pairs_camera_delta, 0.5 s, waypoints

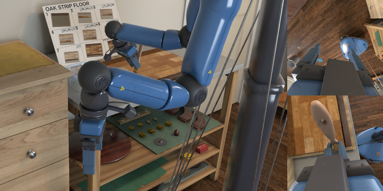R -39 -139 1841, 37 58 72, 66 38 -65, 22. L -128 156 1043, -7 89 45, 7 -45 89, 94. Base. Camera 1626, 7 -89 -45

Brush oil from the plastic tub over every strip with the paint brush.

R: position x=+107 y=-36 z=+87 rotation rx=+4.2 ry=+2.6 rz=-3.8 grip=-22 | L: position x=+1 y=-1 z=+0 rotation rx=+0.0 ry=+0.0 rz=+0.1 | base forward=+0 left=+0 turn_left=+0.0
